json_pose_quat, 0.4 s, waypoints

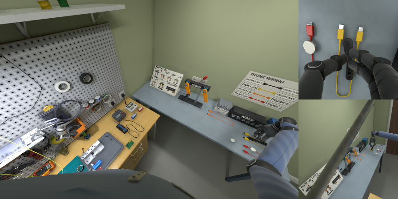R 797 -790 64, 1 0 -100, 97 -24 1, 0, tips 0 -12 177, 15 11 178, -15 11 178. Base. Camera 133 17 959, 65 22 -73, 32 -95 -1
{"arm": {"position": [0.797, -0.790, 0.064], "rotation": [0.002, 0.787, 0.617, 0.005], "gripper": 0.000, "thumb": [0.000, -0.012, 0.177], "index": [0.015, 0.011, 0.178], "middle": [-0.015, 0.011, 0.178]}, "base": [0.000, 0.000, 0.000]}

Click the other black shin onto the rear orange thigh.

{"arm": {"position": [0.796, -0.793, 0.057], "rotation": [0.004, 0.791, 0.611, -0.001], "gripper": 0.029, "thumb": [0.000, -0.026, 0.177], "index": [0.015, 0.025, 0.178], "middle": [-0.015, 0.025, 0.178]}}
